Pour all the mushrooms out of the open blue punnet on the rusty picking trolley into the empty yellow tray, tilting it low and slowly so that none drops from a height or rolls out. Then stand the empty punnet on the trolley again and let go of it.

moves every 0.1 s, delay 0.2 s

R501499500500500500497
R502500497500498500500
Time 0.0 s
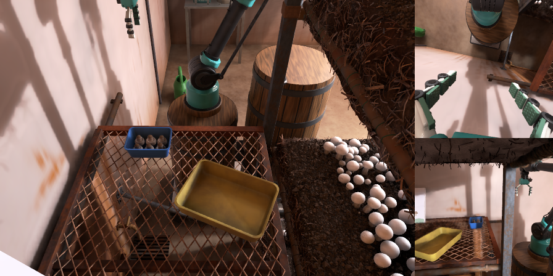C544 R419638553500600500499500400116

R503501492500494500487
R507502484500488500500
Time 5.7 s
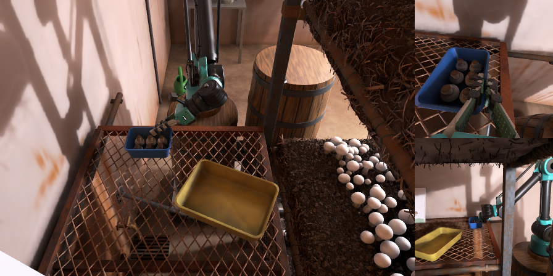C544 R447685451418556491499515599002

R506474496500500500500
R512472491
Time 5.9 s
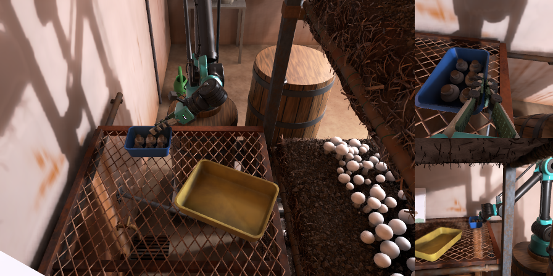C544 R448682451418557491499514599002

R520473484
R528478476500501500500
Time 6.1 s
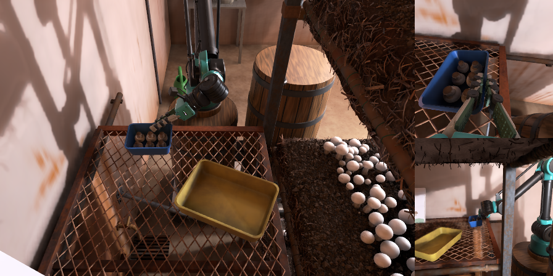C544 R450675449418557492500514599008

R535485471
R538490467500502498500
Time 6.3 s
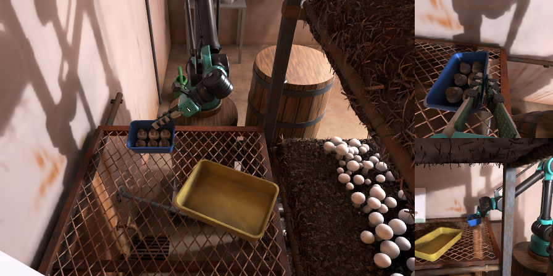C544 R454671445418557492500514599008

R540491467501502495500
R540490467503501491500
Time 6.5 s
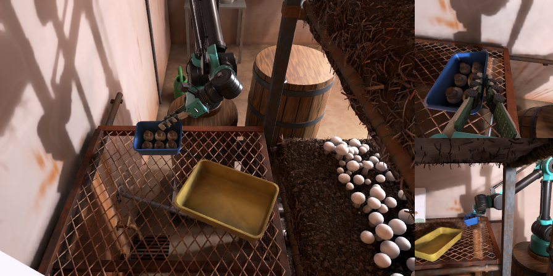C544 R465668437419558493502514599008

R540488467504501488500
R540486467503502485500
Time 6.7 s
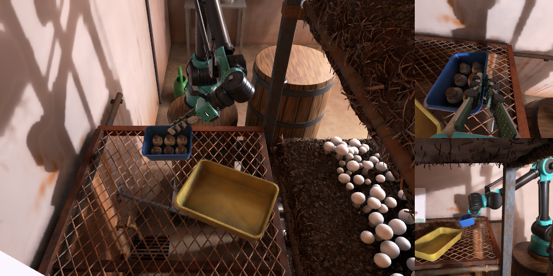C544 R472666431422562495503512599008

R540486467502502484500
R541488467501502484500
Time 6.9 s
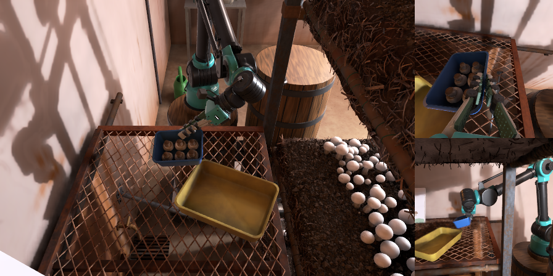C544 R481664423428569498506508600003

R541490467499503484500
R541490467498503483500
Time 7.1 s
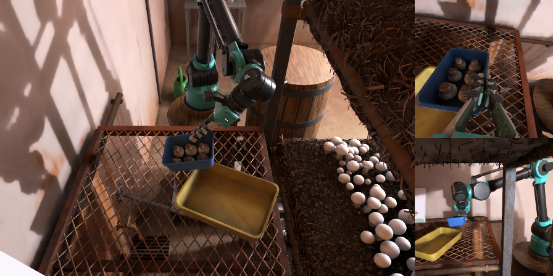C544 R490661416437578501508505600002

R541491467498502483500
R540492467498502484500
